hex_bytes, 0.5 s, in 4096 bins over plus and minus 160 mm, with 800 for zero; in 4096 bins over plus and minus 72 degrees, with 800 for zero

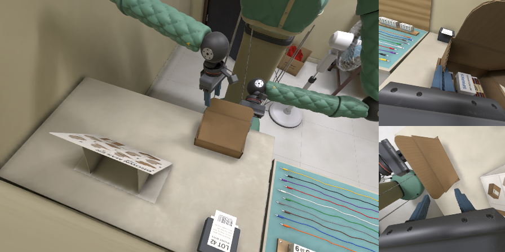R 120 586 503, 11 99 -12, -58 -3 -81, 61. L 290 735 457, -27 33 -90, -96 -2 28, 2. Base. Camera 1641, 4 84 53, 100 -5 0

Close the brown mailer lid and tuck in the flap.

BCA87497E8E770E64D7297FE7E180C800800800FF28007FE7FE
